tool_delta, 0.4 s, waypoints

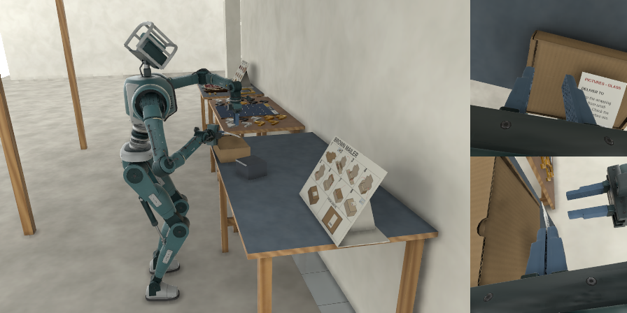R -90 612 2060, 47 17 87, 9 -99 14, 0. L -9 585 2183, 0 100 1, 22 1 -98, 36. Base. Camera 1567, -1 34 94, 100 2 0

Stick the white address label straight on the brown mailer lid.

R498463507500500500499 L492560513500500500500 B500500500
